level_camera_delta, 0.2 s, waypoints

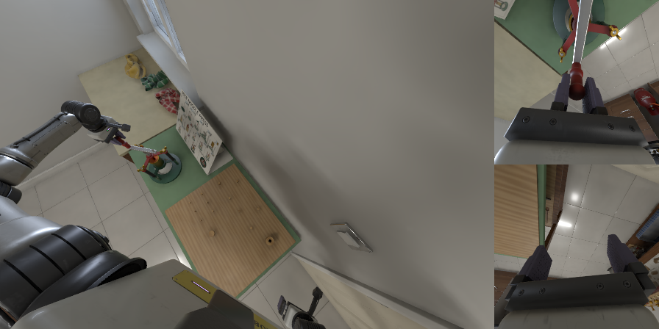R 172 758 -269, 0 100 0, 89 0 -46, 94. L -568 630 375, -1 100 0, -24 -1 -97, 24. Base. Head 27 68. Camera 960, 0 93 38, 100 0 0

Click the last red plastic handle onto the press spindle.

L500511500500500500488
